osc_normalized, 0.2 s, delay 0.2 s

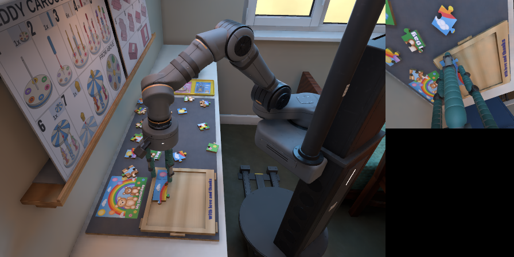R 190 544 38, 2 1 -100, -41 -91 -2, 50. Base. Camera -301 779 633, 64 -46 -61, -58 -82 1

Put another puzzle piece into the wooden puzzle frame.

[0.000, 0.000, 0.012, 0.000, 0.000, 0.000, 0.08, 0.000, 0.000, 0.000]
